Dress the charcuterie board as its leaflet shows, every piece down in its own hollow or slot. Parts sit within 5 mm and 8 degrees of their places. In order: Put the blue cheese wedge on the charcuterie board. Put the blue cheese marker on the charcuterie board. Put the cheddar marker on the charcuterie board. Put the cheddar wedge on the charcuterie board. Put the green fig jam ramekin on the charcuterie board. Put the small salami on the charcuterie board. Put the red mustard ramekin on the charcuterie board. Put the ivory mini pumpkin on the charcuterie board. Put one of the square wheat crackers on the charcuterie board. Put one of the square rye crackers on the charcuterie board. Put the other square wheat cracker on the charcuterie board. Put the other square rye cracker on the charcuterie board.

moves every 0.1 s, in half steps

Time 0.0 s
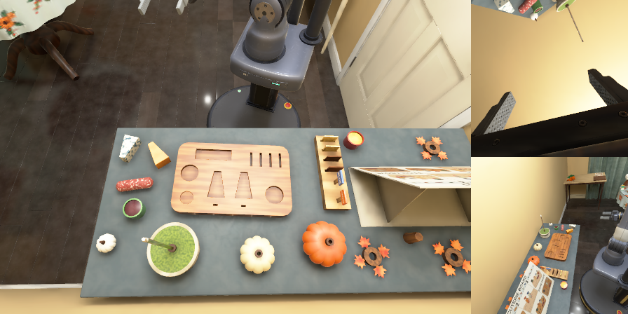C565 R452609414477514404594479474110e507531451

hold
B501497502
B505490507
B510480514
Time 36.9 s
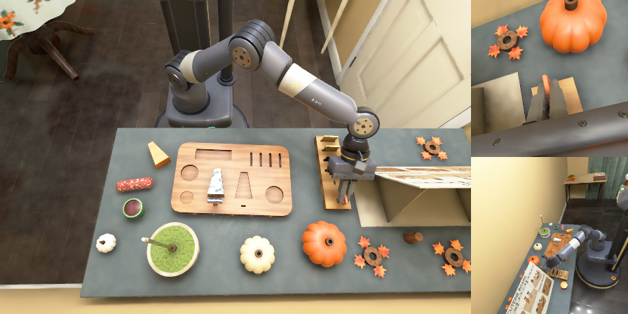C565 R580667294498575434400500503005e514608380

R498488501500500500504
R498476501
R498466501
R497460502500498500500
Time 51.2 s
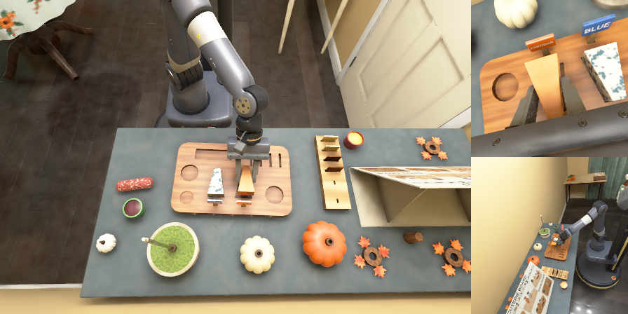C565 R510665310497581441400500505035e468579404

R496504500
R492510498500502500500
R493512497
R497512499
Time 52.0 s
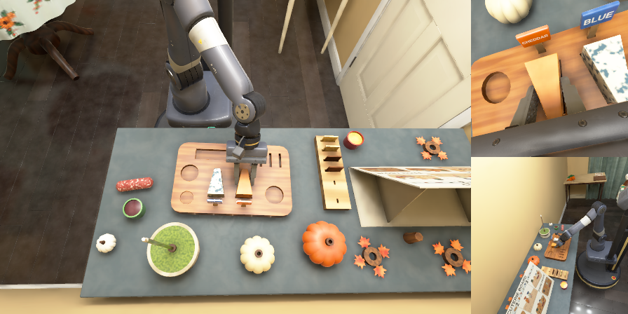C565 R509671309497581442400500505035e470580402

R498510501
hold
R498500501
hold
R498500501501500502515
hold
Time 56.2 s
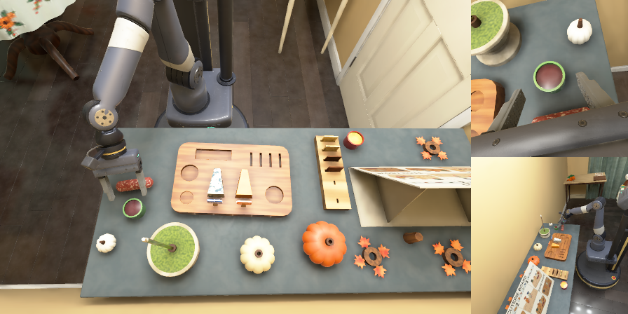C565 R429665299511575435401500484078e451579403

hold
R501508487500498500500
R505520475
R508532469
R507536470500500500494
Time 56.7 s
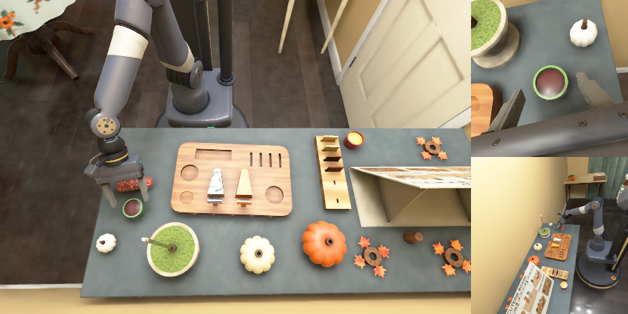C565 R430669294512575435402500483078e449581398

R505532478
R501526487500500500494
R500520493498500501494
R501516497500500500495
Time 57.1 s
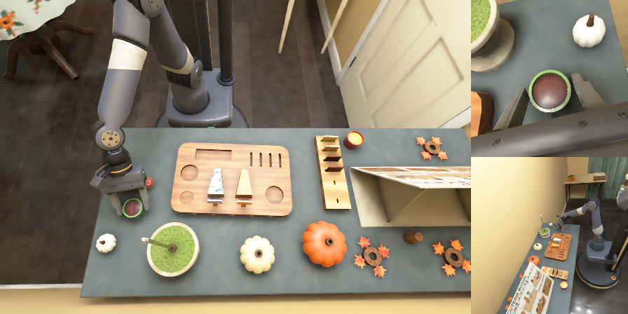C565 R430676291511575435402500482066e448582392

R502508499500500500500
hold
hold
R498500501500500500494
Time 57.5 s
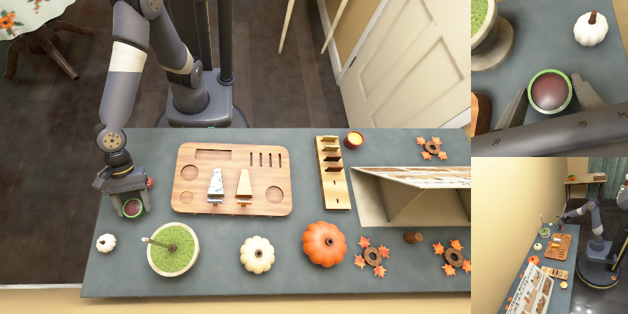C565 R430677290511575435402500483063e448583391

hold
R500500500500500500494
R500498500
hold
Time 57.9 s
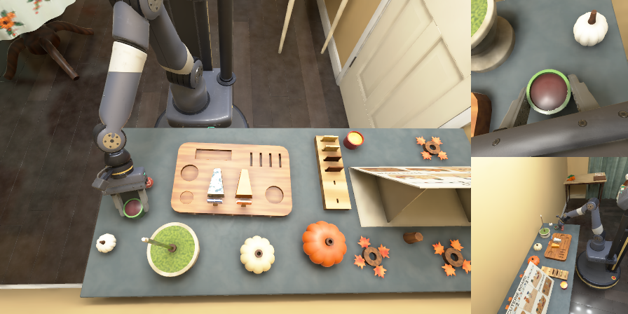C565 R430677290511576436402500482055e447583391

hold
R501498502500500500494
hold
hold
R498498501
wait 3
R501480502
R507458500
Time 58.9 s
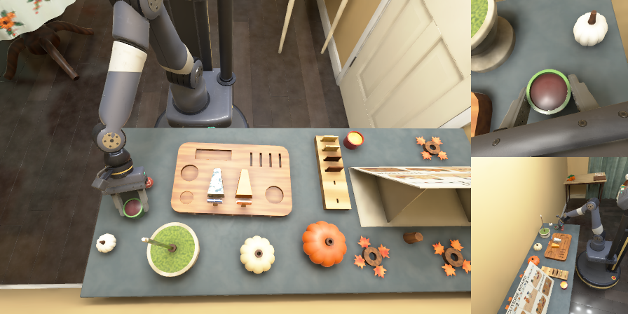C565 R430675290511576436402500483055e448582392

R526436500
R548426500
R569428504
R583436504
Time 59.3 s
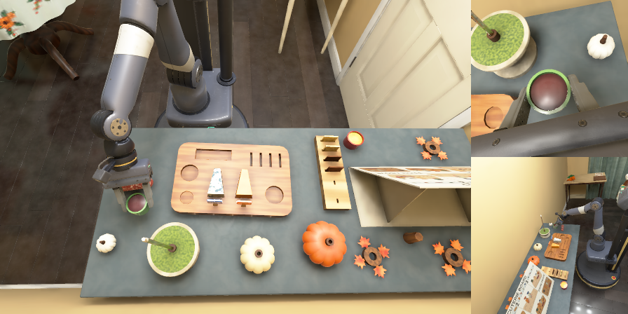C565 R440661291511576436402500483055e453580400

R591444506499500498500
R595450508499502498500
R598458509
R599466510
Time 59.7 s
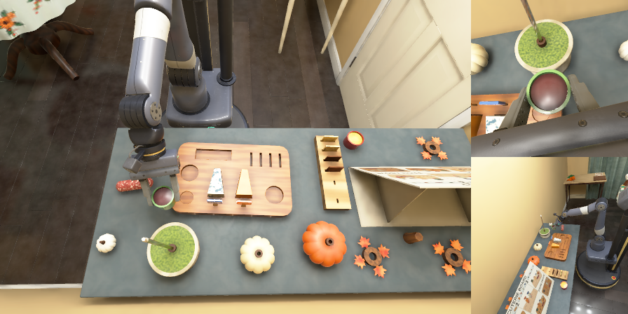C565 R460651292510576435401500484055e457578408

R603472513
R604476514
R605482516
R605488516
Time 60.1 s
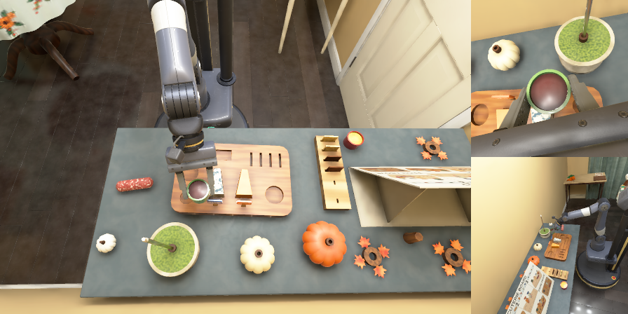C565 R482646295510576435401499484055e459578411

R605494516
R605500516
R605508516
R602512515499498498500
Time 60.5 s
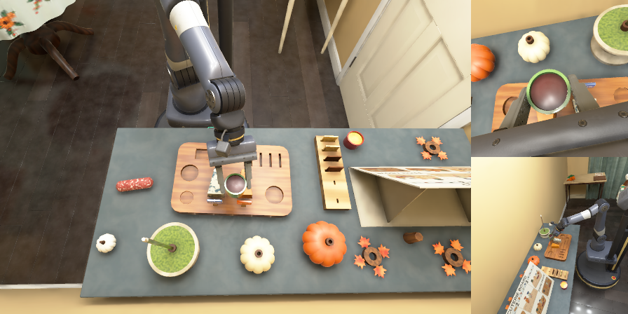C565 R505646298510575435401499484055e463579407

R603524513
R599532510
R585544507502498499500
R566552503
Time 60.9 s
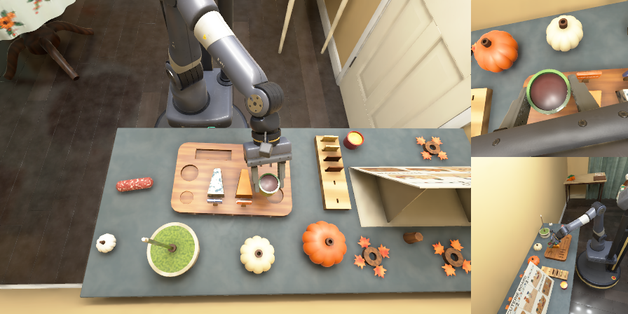C565 R526653300511576435401500483055e472581400

R543554501
R522548500499498498500
R507536503
R499524503
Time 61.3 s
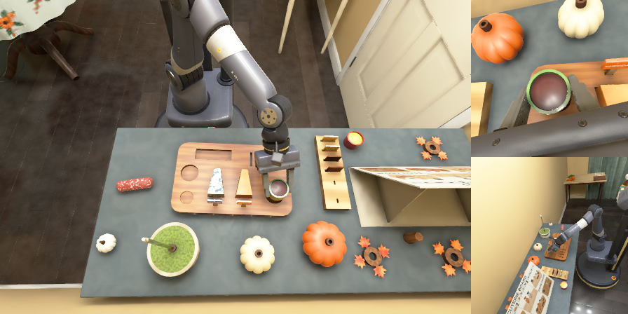C565 R533664299512575435402500482055e477583395

R498510501
hold
hold
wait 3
R496498500
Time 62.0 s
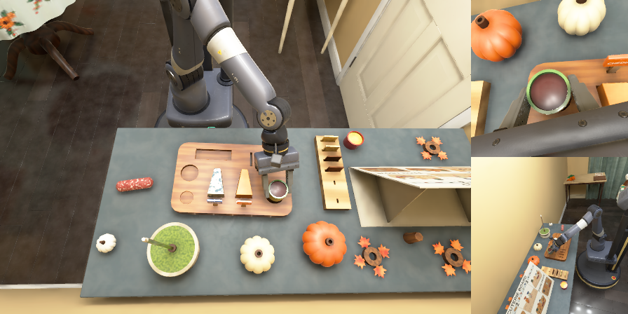C565 R533665300512575435402500482055e478583395

hold
hold
hold
R497502502
R497510502
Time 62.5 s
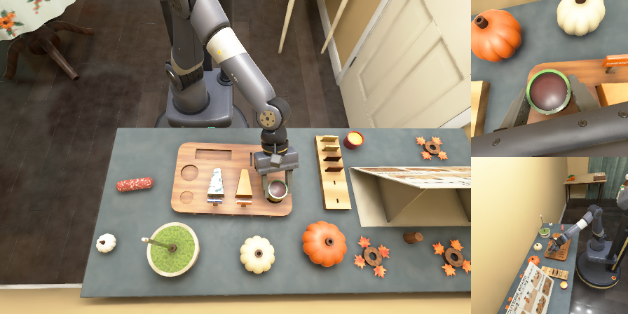C565 R532665300512575435402500482055e478583395

R498514501
R500512500
R498512501500500500500
R498512501
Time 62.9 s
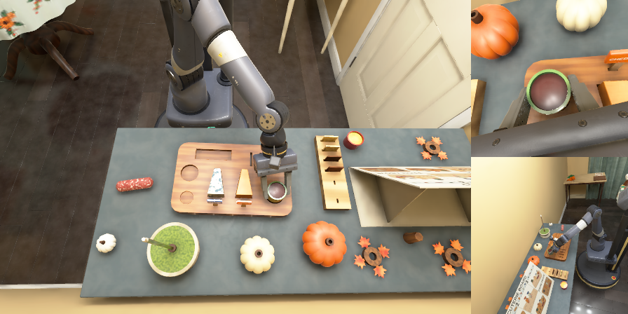C565 R532669300512575435402500482055e479584394

R498514501
R498516501
R498510501
R498502501
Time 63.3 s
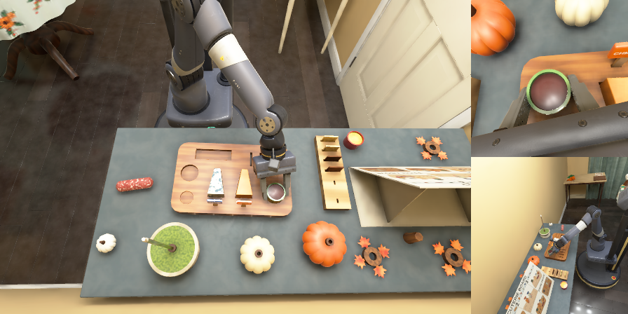C565 R532672299512575435402500482055e480584392

hold
hold
R498498501500500500513
hold
hold
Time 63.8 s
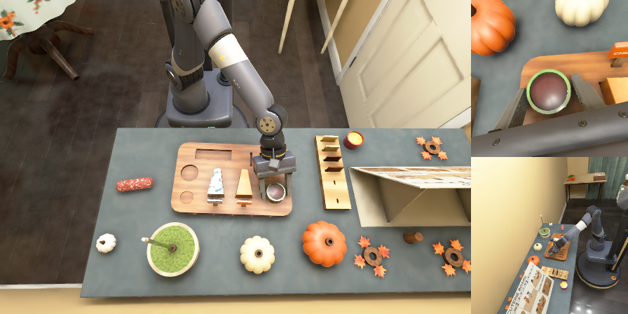C565 R532672300512575435402500482068e480584392

hold
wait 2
R498480501
R496458500500502500500
R482440505500514500500
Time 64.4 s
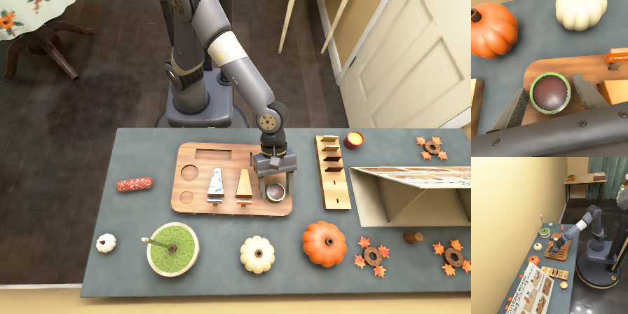C565 R532668300511575435402500483068e478584394

R464432506503526501500
R444440509503532501500
R429456512503536501487
R420470513503536501500
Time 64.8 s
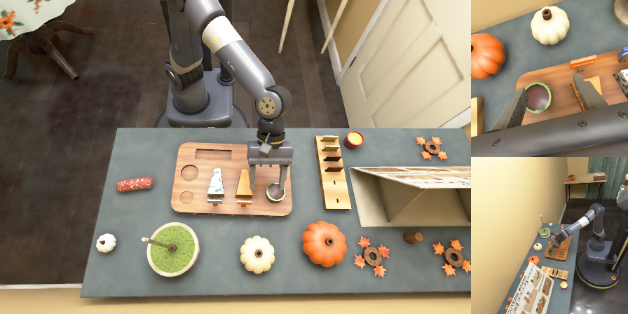C565 R521656302497577436400500505065e474581399

R418480512502536499500
R417488511502538499500
R418492509504538500500
R421496510504536500500
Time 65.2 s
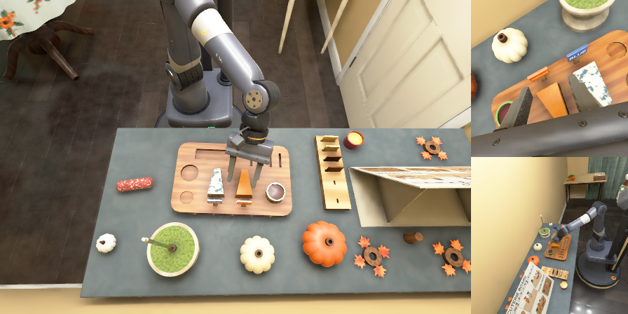C565 R504653304480578441405500532055e469580403

R419498511503536501500
R418500509502536499500
R420500508502538499500
R420502508502538499500
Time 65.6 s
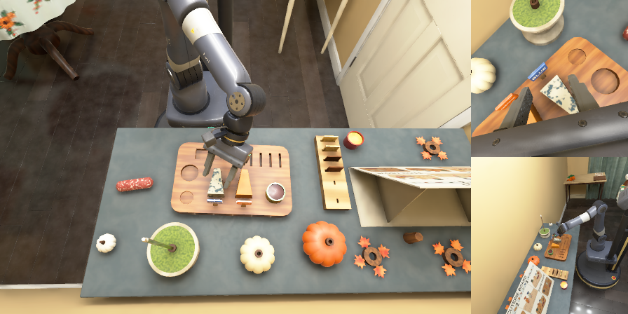C565 R487653306466579450417500556055e467579404

R418504509502536499500
R417506511502536499500
R417508511500536500500
R417512511500536500500
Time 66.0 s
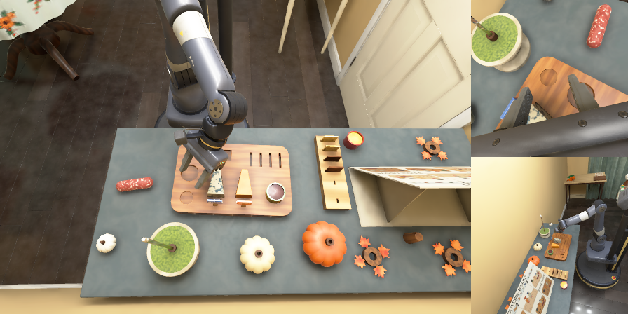C565 R469654308454580461436500577055e465579403

R415512512503536501500
R412514511503538501500
R412516511500538500500
R410522512500536500500
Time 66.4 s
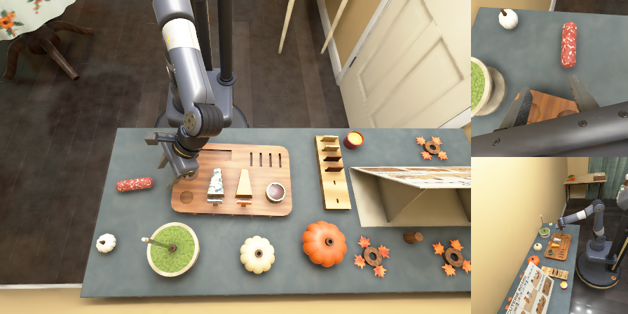C565 R451657311446581476459500591055e463580400

R415526512500534500500
R424528508500530500500
R439528505500524500500
R457526504500518500500
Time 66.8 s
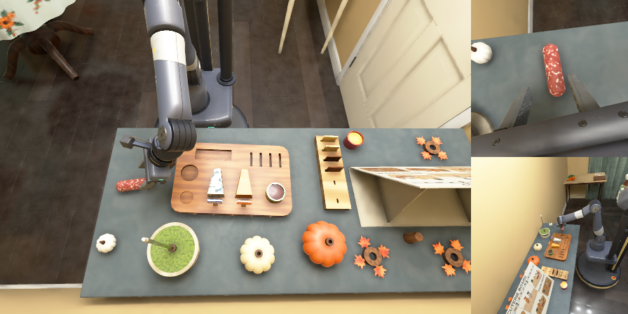C565 R435663312442581489481500598055e461581394

R475520502500512500500
R489510502
hold
hold
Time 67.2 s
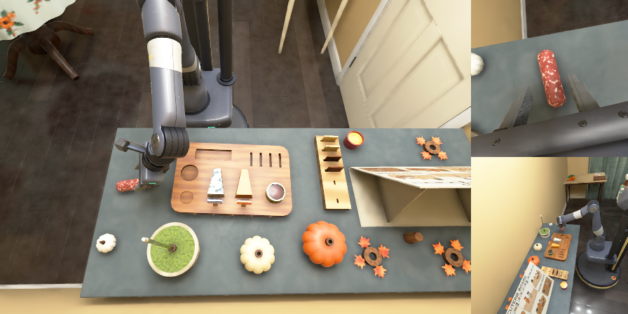C565 R431666313442581492486499599055e460582392

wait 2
R498500501
R493504500
R480514498
R470524498498500501500
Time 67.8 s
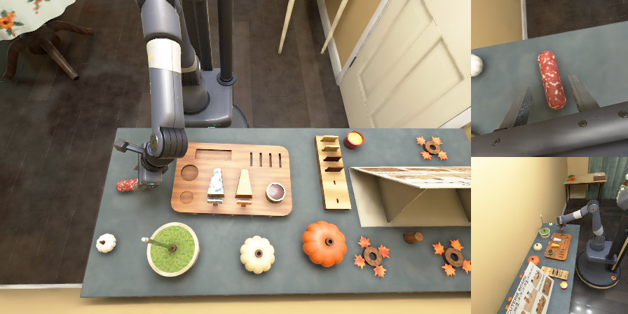C565 R430668313442581492486500599055e460582391

R469534496
R475536497499500498495
R483530499
R491522501
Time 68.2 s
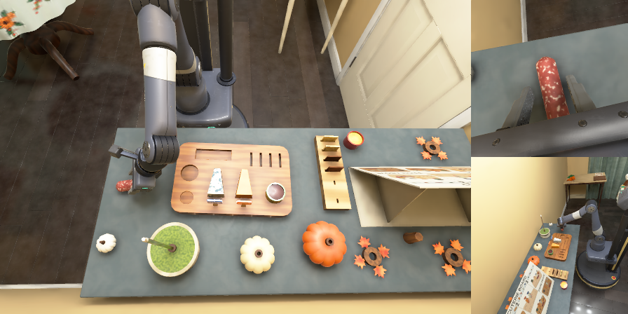C565 R424675312442581492486500599050e458583388

R494518502500500500495
R496512500
R497504499498500501496
hold
